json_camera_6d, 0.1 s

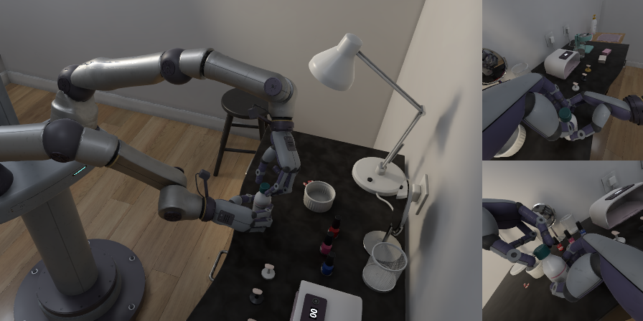R 57 123 1085, 62 -14 77, 72 49 -50, 36, tips 18 23 137, 25 75 138, 6 76 138, -14 73 134. L 66 68 1037, -43 78 45, -56 -62 55, 33, tips 17 -24 137, 24 -72 138, 5 -74 138, -11 -31 88. Camera 1631, 5 -75 -66
{"right": {"position": [0.057, 0.123, 1.085], "rotation": [0.308, -0.862, -0.402, 0.719, 0.488, -0.496], "gripper": 0.036, "thumb": [0.018, 0.023, 0.137], "index": [0.025, 0.075, 0.138], "middle": [0.006, 0.076, 0.138], "ring": [-0.014, 0.073, 0.134]}, "left": {"position": [0.066, 0.068, 1.037], "rotation": [-0.709, 0.017, -0.705, -0.559, -0.624, 0.547], "gripper": 0.033, "thumb": [0.017, -0.024, 0.137], "index": [0.024, -0.072, 0.138], "middle": [0.005, -0.074, 0.138], "ring": [-0.011, -0.031, 0.088]}}

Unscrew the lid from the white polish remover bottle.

{"right": {"position": [0.057, 0.125, 1.088], "rotation": [0.313, -0.861, -0.401, 0.719, 0.491, -0.492], "gripper": 0.021, "thumb": [0.016, 0.056, 0.127], "index": [0.023, 0.056, 0.132], "middle": [0.005, 0.065, 0.134], "ring": [-0.014, 0.068, 0.132]}, "left": {"position": [0.066, 0.068, 1.037], "rotation": [-0.709, 0.017, -0.705, -0.559, -0.624, 0.546], "gripper": 0.028, "thumb": [0.017, -0.024, 0.137], "index": [0.023, -0.066, 0.138], "middle": [0.005, -0.069, 0.138], "ring": [-0.011, -0.031, 0.089]}}
